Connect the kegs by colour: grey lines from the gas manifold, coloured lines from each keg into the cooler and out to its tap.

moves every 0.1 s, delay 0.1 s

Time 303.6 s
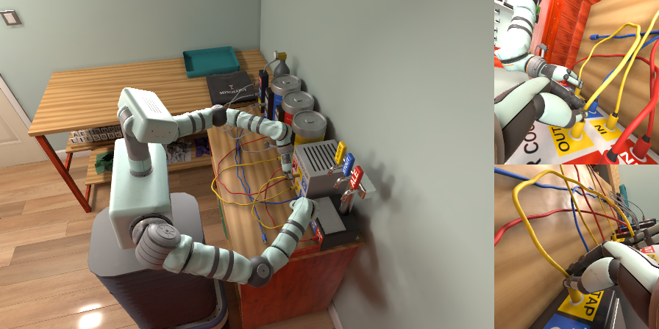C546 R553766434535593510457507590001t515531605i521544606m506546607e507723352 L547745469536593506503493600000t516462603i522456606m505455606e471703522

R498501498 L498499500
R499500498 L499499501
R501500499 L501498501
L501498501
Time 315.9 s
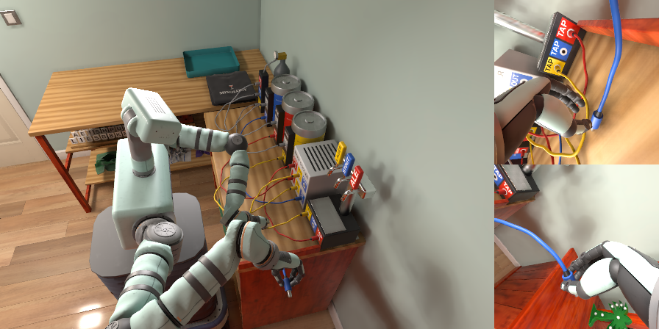C546 R523685330507595469597500523010t515526605i520550606m505548604e442656290 L511767420500595532402506480021t513477604i520444605m505444605e489700471

R498498502t500519493
hold
L499499501
hold
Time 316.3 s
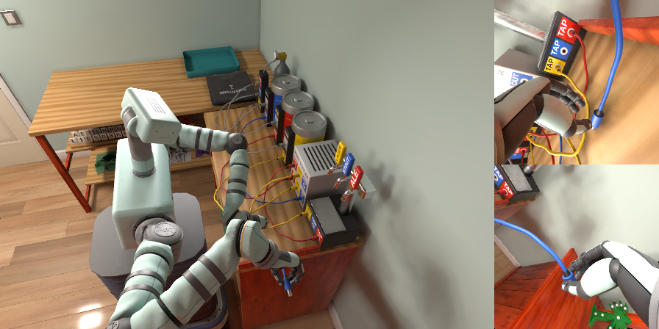C546 R523685330507595469597500523010t514526605i520549606m505548604e442656290 L511767420500595532402506480021t513477604i520444605m505444605e489700472

hold
hold
L498498501496501499500
L498498501491502499500
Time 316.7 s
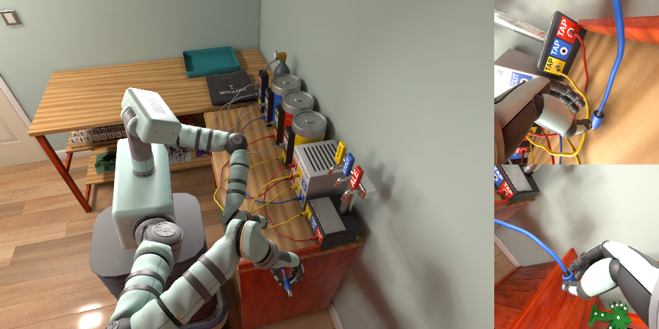C546 R523685330507595469597500523010t514526605i520549606m505548604e442656290 L510767420500595530402506481021t513477604i520444605m505444605e489700473

L497498502488503498500
L496499503486504497500e495513528
L497502502485504497500
Rt500519493i498488496 L497504502486504498500
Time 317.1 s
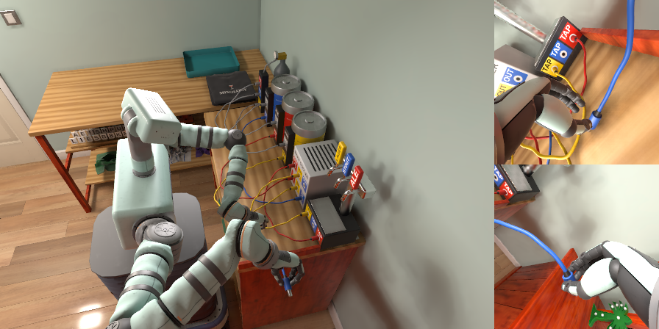C546 R523685330507595469597500523010t514526605i520549606m505548604e442656290 L510768420504599510401506485021t513477604i520444605m505444605e487705485

L497506502489503498500
L497509501493502498500
L498510500497501499500
L499508500499500500500
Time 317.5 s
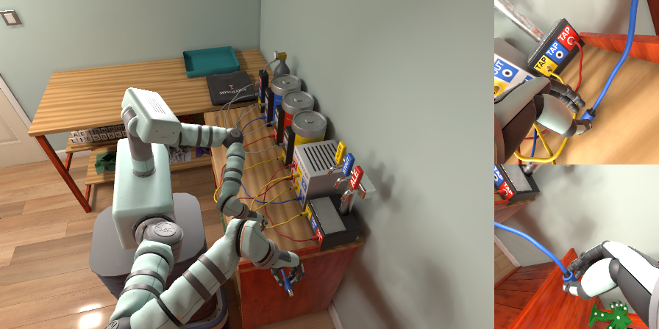C546 R523685330507595469597500523010t512526605i521549606m505550604e442656290 L509772420507600499401506488021t513477604i520444605m505444605e485710490

L499505501
L500502501
hold
hold
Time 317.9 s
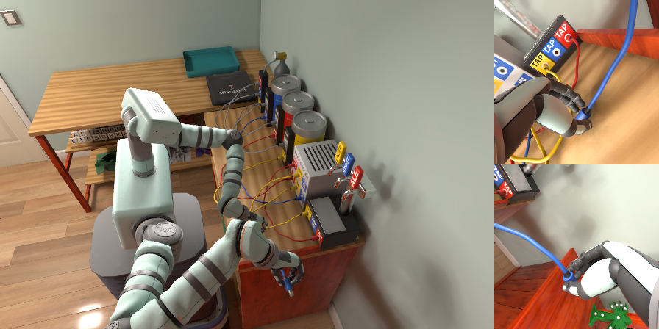C546 R523685330507595469597500523010t512526604i521549606m505550604e442656290 L510774420506600498401506487021t513477604i520444605m505444605e485711490

hold
Lt500498500i500503500m500502500
Lt500496500i500505500m500504500
Lt500496500i500505500m500504500
